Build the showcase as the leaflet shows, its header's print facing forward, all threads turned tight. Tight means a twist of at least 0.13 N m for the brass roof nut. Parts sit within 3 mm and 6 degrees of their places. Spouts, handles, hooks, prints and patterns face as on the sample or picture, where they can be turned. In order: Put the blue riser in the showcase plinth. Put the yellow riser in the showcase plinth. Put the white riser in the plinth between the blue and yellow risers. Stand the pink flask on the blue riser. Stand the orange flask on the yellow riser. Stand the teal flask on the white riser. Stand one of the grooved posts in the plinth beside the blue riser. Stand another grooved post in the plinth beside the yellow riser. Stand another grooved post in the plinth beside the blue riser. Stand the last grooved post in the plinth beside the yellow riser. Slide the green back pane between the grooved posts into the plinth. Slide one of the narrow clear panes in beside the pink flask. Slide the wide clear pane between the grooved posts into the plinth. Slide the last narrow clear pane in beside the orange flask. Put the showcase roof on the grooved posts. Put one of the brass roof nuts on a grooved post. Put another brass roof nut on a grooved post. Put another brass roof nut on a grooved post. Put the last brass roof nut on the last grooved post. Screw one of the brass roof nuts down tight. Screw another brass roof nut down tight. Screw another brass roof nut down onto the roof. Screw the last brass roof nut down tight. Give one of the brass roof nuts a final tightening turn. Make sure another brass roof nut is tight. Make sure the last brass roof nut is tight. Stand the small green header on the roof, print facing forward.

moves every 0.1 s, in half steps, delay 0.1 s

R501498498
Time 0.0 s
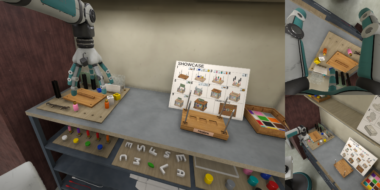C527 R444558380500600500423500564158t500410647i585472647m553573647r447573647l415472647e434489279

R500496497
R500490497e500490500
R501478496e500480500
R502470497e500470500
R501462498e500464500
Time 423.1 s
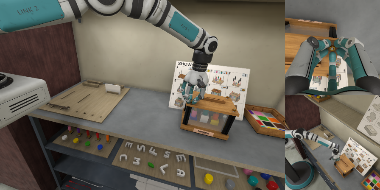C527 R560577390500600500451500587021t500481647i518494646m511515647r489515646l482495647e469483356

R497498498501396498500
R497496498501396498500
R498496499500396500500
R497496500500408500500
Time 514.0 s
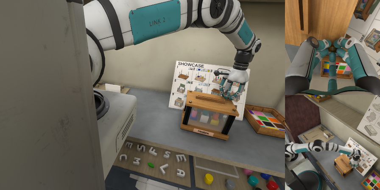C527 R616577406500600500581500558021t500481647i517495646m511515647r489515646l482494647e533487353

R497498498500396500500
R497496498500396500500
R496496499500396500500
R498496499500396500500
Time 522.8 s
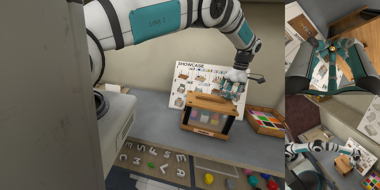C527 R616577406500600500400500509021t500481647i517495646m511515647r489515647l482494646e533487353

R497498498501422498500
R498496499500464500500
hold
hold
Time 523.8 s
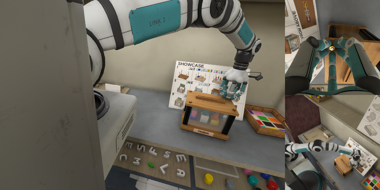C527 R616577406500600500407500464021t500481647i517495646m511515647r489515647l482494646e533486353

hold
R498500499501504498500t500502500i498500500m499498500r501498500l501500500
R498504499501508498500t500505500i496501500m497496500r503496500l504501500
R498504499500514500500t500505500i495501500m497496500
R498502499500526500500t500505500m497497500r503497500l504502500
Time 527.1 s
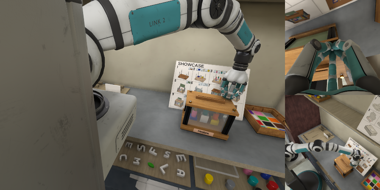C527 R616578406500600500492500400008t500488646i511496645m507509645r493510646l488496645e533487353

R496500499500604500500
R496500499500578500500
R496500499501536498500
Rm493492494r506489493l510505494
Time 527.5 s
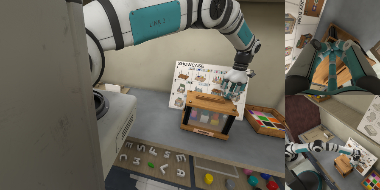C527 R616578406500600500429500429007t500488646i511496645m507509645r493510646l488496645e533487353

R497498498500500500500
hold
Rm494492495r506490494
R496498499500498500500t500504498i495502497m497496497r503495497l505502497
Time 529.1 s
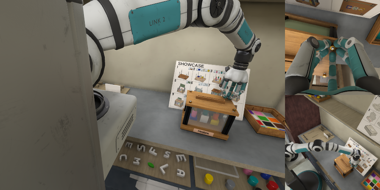C527 R616577406500600500558500419020t500481647i518494647m510515646r489515647l483495646e532486353

R497498498500396500500
R497498498500396500500
R497496498500394500500
R497496498500394500500
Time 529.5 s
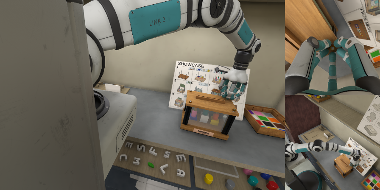C527 R616577406500600500599500483021t500481647i518494647m511515646r489515647l483495646e533486353

R497498498500396500500
R497498500500396500500
R497498500500396500500
R497498498500396500500
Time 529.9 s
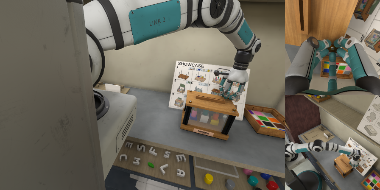C527 R616577406500600500581500558021t500481647i518494647m511515646r489515647l483495646e533486353

R497498498500396500500
R497496498501396498500
R497496498501396498500
R498496499500396500500
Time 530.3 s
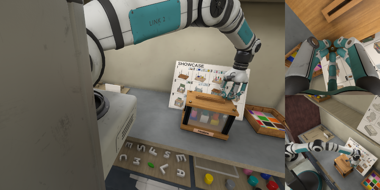C527 R616577406500600500526500597021t500481647i518494647m511515646r489515647l483495646e532486353

R498496499498396499500
R498498499498396499500
R496498499500394500500
R496498499500394500500
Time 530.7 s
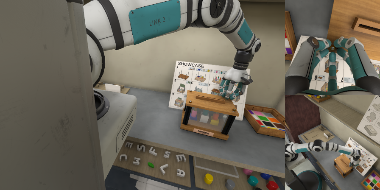C527 R616577406500600500442500581021t500481647i518494647m511515646r489515647l483495646e533486353

R497498498500396500500
R497496498500396500500
R497496498500396500500
R498498499500396500500
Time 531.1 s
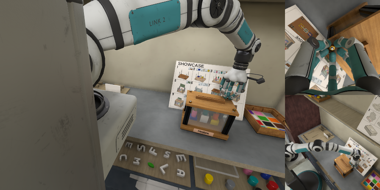C527 R616577406500600500403500526021t500481647i518494647m511515646r489515647l483495646e533486353

R498498499501408498500
R497498498501448498500
R497496498500484500500
hold
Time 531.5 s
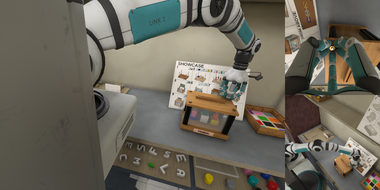C527 R616577406500600500406500465021t500481647i518494647m511515646r489515647l483495646e532486353

hold
R497502498500504500500t500503500i498501500m499498500r501498500l502500500
R497506498500508500500t500506500i495502500m497496500r503496500l504501500
R498504499500514500500r503496500
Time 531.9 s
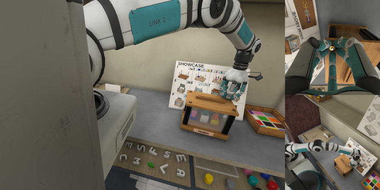C527 R616577406500600500406500466019t500483647i517494647m511515646r490514647l483495646e533487353

R496502499500526500500i496501500m497496500r502496500l504501500
R496502499500558500500t500508495i489504493m493491494r507490493l511504494
R497502498500590500500t500514491i481506487m489484488r511483487l519506488
R497502498500604500500t500512493i484505490m491488490r509487490l514505491
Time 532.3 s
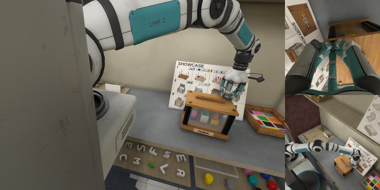C527 R616578406500600500400500497008t500488646i512496646m507510646r493510646l489496645e533487353

R497502498500606500500t500506497i493502496m495494496r504493496l506502496
R497506498500606500500t500501500m497497498l504501498
R497506498500606500500t500502499i494502497m496496497r503495497l505501497
R497506498500606500500t500495503i505498503m503504503r497503503l495497503
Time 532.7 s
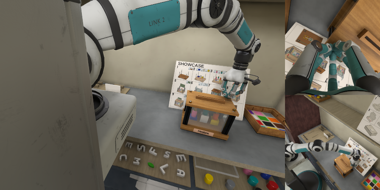C527 R616577406501600500421500561001t500492644i509497644m506507644r495508644l491498644e533487353

R497506498502606501500t500497502i503499502m502503502r497502502l497498502
R497506498502606501500t500501500i498500499m499499499r500497499l502500499
R497504498499606502500t500505497i493502496m495496497r504494496l506502497
R497504498499606502500t500504497i495502497m495497497r504495496l505501497
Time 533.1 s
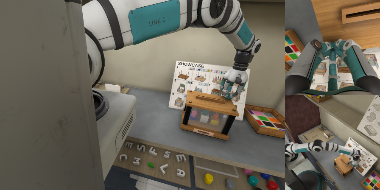C527 R616577406501600501488500599008t500488646i513496646m508509646r493510646l488496646e533487353

R497504498500606500500t500504498
R497504498501606498500i495502497m496497497r504494496l505501497
R497504498500606500500
R497502498502606501500m496497498
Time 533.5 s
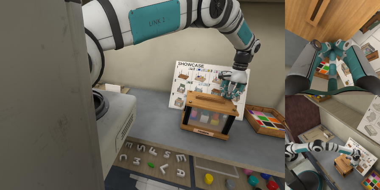C527 R616577406501600500561500579007t500489646i511496645m507508645r494510645l489497645e533487353

R497504498500606500500i496502498r504495497
R497504498500606500500t500505497i497501499m498498499
R497506498500606500500
R497506498500606500500
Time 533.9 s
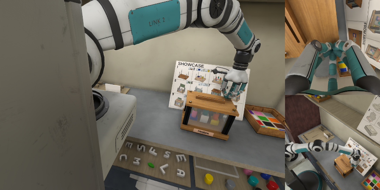C527 R616577406501600500600499502003t500490645i510497645m506507644r495508644l491497643e533487353

R497506498500606500500t500502499i496501498m498498499r501497498
R497506498502606501500t500502499i495502497m497497498r502496497l504501498
R497506498502606501500i496501498m498498499r501497498l503500499
R497506498500606500500i496501498
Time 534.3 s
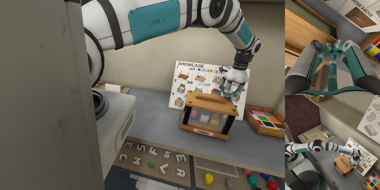C527 R616577406500600500579500438002t500491644i510497645m506507644r496508644l491497643e533487353

R497506498500606500500i495502497m497497498r502496498l504501498
R497506498500606500500t500503498m497496497r503495497l505501497
R498506499500606500500
R498506499500606500500t500503499m497497498l505501498
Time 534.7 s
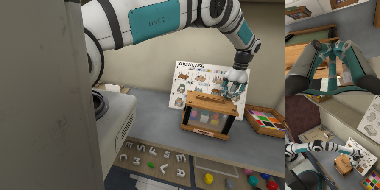C527 R616577406501600500502500400001t500491644i509497644m505507644r495507644l491498644e533486353

R497506498500606500500i495502497
R497506498500604500500i494502497m496496497l506501497
R497506498500578500500i495502497m497496497
R497506498500536500500i495501498m497497498l505501498
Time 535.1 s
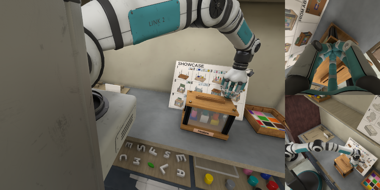C527 R616577406501600500433500426001t500491645i509497644m506507644r495508644l491498644e533487353

R497506498500510500500t500502499i497501498r502496498l504500498
Ri497501499m498498499r501497499l503500499
Rt500501499i498501499m499499499r501497499l503500499
R497506498500498500500t500499500i500501500m500501500r499500500l500499500
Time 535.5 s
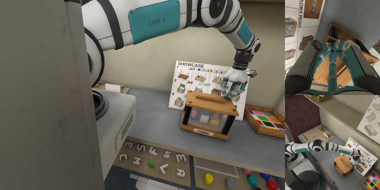C527 R616577406501600500427501432003t500490645i510496645m506508645r495508645l490497645e533486353

R497504498500496500500t500498501i501500501m500501501r499501501l499500501
R497500498500488500500i502500501m500502501r498502501l498500501
R497498498499480502500t500498500i502500500r498502501
R497496498500456500500i502500500m500502500l499500500
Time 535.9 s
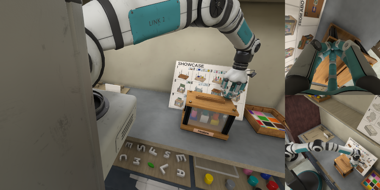C527 R616577406501600500431500427008t500488646i511496646m508510646r494510645l488496646e532486353

R497496498500422500500t500498500i503500500m501502500r499502500l498499500
R497496498500402500500t500495500i505499500m502504500r497504500l496498500
R498496499500396500500m502504500
R498496499500396500500i504499501m502503501r497503501l497499501
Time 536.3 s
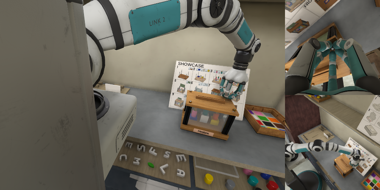C527 R616577406500600500484500401015t500484646i515495645m509512646r492513645l485495646e532486353

R497498498500396500500l498499500
R497498498500396500500t500499501
R498496499500396500500m501501500
R498496499500396500500
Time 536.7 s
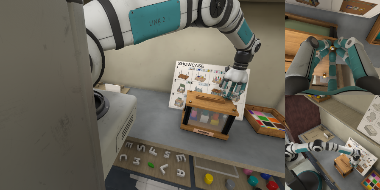C527 R616577406500600500550500413020t500482646i517495646m510515647r489515646l483494646e532486353

R497498498500396500500
R497498498500396500500
R497498498500396500500
R496498499500396500500
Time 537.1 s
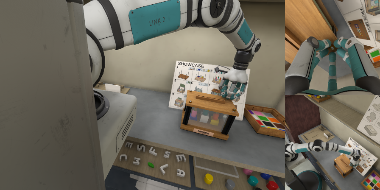C527 R616577406500600500599500483021t500481647i517495646m511515646r489515646l483494646e532486353

R497498500500394500500
R498496499500394500500
R497496498500396500500
R497498498500396500500
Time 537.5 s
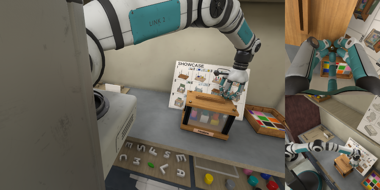C527 R616577406500600500586500550021t500481647i517495646m511515647r489515646l483494646e533486353

R497498498500396500500
R498498499500396500500
R498498499500396500500
R497498498500396500500
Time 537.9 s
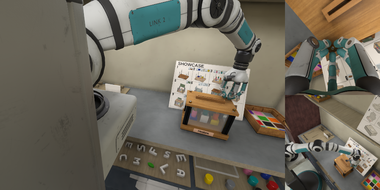C527 R616577406500600500516500599021t500481647i517495646m511515647r489515646l483494646e533487353

R497496498500396500500
R496496499501396498500
R496498499501396498500
R497498498498396499500
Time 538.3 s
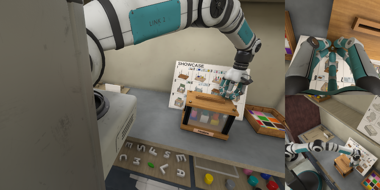C527 R616577406500600501442499581021t500481647i517495646m511515647r489515646l483494646e533486353

R498498499498394499500
R498498499500394500500
R497496498500396500500
R497496498500396500500
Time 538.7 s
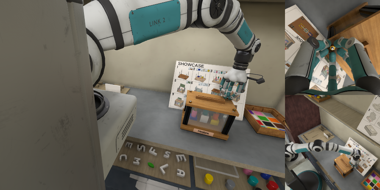C527 R616577406500600500401500516021t500481647i518495646m511515647r489515646l483494646e533487353

R497496498500408500500
R497498498500448500500
hold
hold
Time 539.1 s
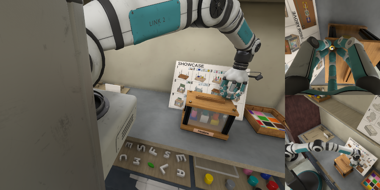C527 R616577406500600500407500464021t500481647i518495646m511515647r489515646l483494646e533486353

R497502500501504498500t500501499
R497506500501506498500t500505499i496501500m498497500r502497500l503501500
R498504499500514500500t500505500m497496500l504501500
R497504498500528500500t500504500i495501500r503496500
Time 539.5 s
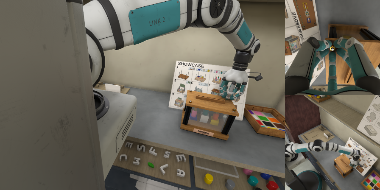C527 R616577406501600500405501468017t500484646i516495647m510514647r490514646l484495646e532486353

R497504498500558500500t500499500i499500500m499499500r500499500l501500500
R496504499502586501500t500505497i493503496m496494496r504494496l507502496
R496502499502600501500t500510495i486505492m492489492r508488492l514505492
R496502499500602500500t500514492i481508487m488484488r512484488l519506488
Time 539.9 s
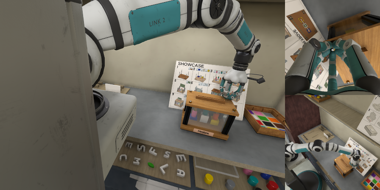C527 R616578406500600500400500506011t500486646i513494646m508511646r492511646l487495646e533487353

R497500498500602500500t500510495i486505491m491489492r508488492l513504492
R497504498500604500500t500504498i492503495m495494496r504493495l507503496
R497506498500604500500i491504494m494494495r505492494l508503495
R497506498502604501500t500504497i489504493m494492494l510503494
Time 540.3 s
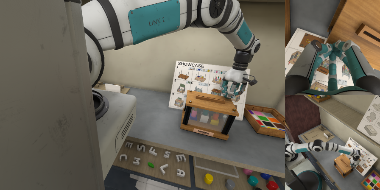C527 R616577406501600500439500580001t500492643i509497644m506507644r495507644l491498643e533487353

R497506498502602501500r506491494
R497506498499602502500i489503494m494493494r505492494l510502494
R497506498499604502500t500504498i490503494l510502494
R497506498502604501500t500505498
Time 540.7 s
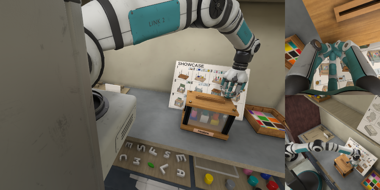C527 R616577406501600500511500599001t500492643i508497644m506506643r495508644l490498644e533487353

R497506498502602501500t500502499i494502496m496497497r503495496l506501496
R497506498500602500500t500495503i503500502m502504503r498503502l497498502
R497506498500604500500t500499501i497501499m499499500r501498499l503500499
R497506498500596500500m498498499
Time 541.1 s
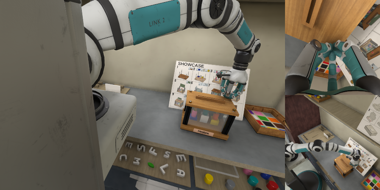C527 R616577406501600500577499564004t500489645i508496644m506508644r494508644l489497644e533487353

R497506498502560501500t500504498i498503499
R497506498502524501500t500503498i497503498r502496498
hold
Rt500502499r503497499
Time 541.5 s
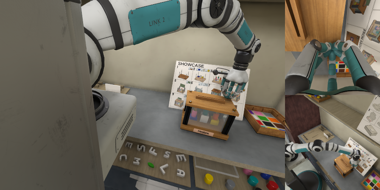C527 R616577406501600501595499532004t500490645i508496644m506508645r494507644l491497644e533487353

Ri497502499m498497498r502498499l502501499
R497504498499496502500t500501500i499501500m499499500r501499500l501500500
R497502498499492502500t500500499i501500500m500501500r500501500l499500500
R497500498500486500500t500500499r499501500
R495496497500474500500t500499500m500501500l499500500
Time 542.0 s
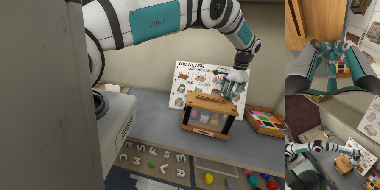C527 R616577406500600500593500536006t500489645i509496645m507510645r493507644l490497644e533487353

R497496498500446500500t500498500i502499500m501501500r499502500l498499500
R497496498500422500500t500495501i506499501m503504500r497505501l495498501
R497496498500410500500t500495501i506499501r497506501l495498501
R497496498500406500500t500496501i505499502m503504501r497505502l495498502
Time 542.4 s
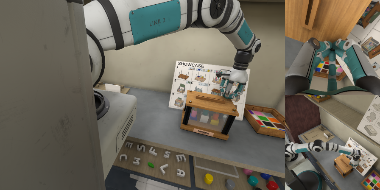C527 R616577406500600500568500573013t500485646i513495645m509512645r491511645l487496645e533487353

R498498499501406498500i504499501
R498498499501408498500r499502501l498499501
R497496498498408499500t500499500
R496496499498406499500
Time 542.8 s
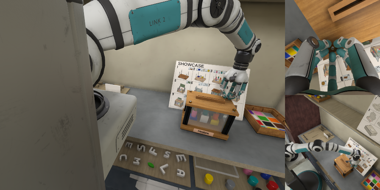C527 R616577406500600501505499600020t500482646i517494646m511515646r489515646l483494646e533486353

R497498500500406500500
R497498498500414500500
R497498498500446500500
hold
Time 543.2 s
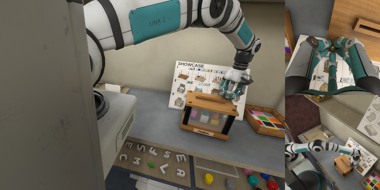C527 R616577406500600500448500585021t500481646i518494646m511515646r489515646l483494646e533486353

hold
hold
R497502498500502500500t500503500i497501500m498498500r502497500l503501500
R498506499500506500500t500504500i496502500m498497500r503496500l504502500
R498504499500516500500t500504500m497496500l504502500
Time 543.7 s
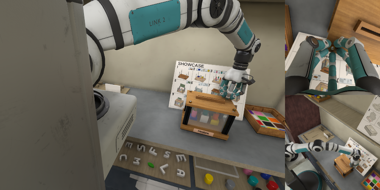C527 R616577406500600500441500581020t500482646i518494646m511515646r489515647l483494646e533487353

R497502498500524500500t500504500i496502500m497496500r503496500l504502500
R497502498500528500500t500502499i496501498m498497498r502496498l504501498
R497504498500532500500t500509495i487504492m493490492r508489492l513504492
R497506498500534500500t500504497i493502496m496495496r504495496l507502496
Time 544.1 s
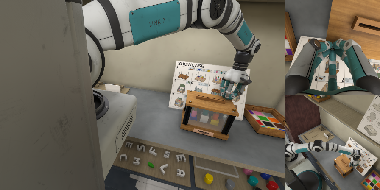C527 R616577406500600500455500589010t500486646i513496646m508511646r493510646l488496646e533487353

R497508498500536500500t500503499l505501498
R497512498500538500500i495502498r502496498
R497516498500542500500
R496516499500566500500
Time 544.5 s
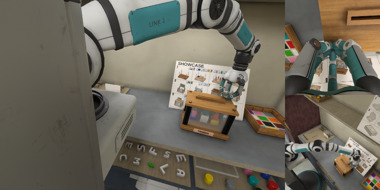C527 R616578406501600500479500598007t500488645i512496645m507509645r494510645l489497645e533487353

R496516499500590503500r502495497
R496516499500602503500
R496516499500604500500
R496516499500604500500
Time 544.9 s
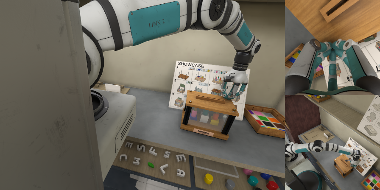C527 R616578406500600500529500596007t500488645i512496645m507509645r494510645l489497645e533488353

R496516499502606501500r503495497l505501497
R496516499502606501500
R497516500502604501500
R497516500500604500500t500502499
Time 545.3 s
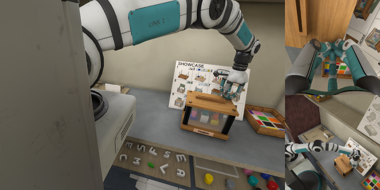C527 R616578406501600500592499539007t500488645i511495645m507509645r494510645l489498645e533487353

R497516500500606500500
R497516500502606501500
R496516499502604501500i497504498m495498498r501494498l506497498
R496516499500604500500i498505498m494498498r499493498l507495498
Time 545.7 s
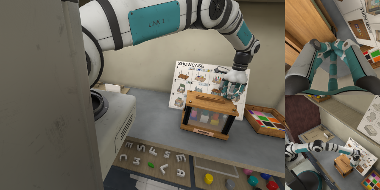C527 R616578406501600500593499464007t500489645i509494645m508508645r496511645l488500645e533488353

R497516498499606502500
R497516498500606503500
R496516499502604501500
R497516500500604500500
